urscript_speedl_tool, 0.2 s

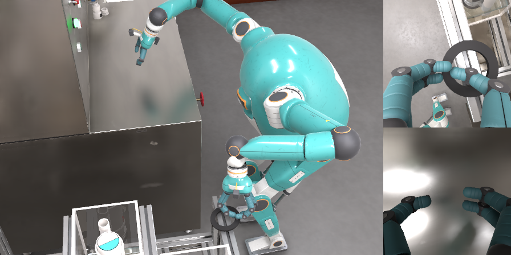R -237 1251 1753, -42 90 10, -2 -12 99, 46, tips 0 -32 130, 12 31 131, -12 31 131. L 133 1271 930, 2 91 -42, -98 10 16, 4, tips 0 13 131, 12 -2 129, -12 -13 131. Camera 1349, 0 69 72, 100 1 0

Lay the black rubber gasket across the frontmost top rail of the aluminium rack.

speedl(in_tool([0.000, 0.000, 0.000, 0.00, 0.00, 0.00]), a=5) # right
rq_move(162) # right
set_thumb([0.000, 0.000, 0.000]) # right
set_index([0.000, 0.000, 0.000]) # right
set_middle([0.000, 0.000, 0.000]) # right
speedl(in_tool([-0.020, 0.010, 0.013, 0.00, 0.00, 0.00]), a=5) # left
rq_move(255) # left
set_thumb([0.000, 0.000, 0.000]) # left
set_index([0.000, 0.000, 0.000]) # left
set_middle([0.000, 0.000, 0.000]) # left
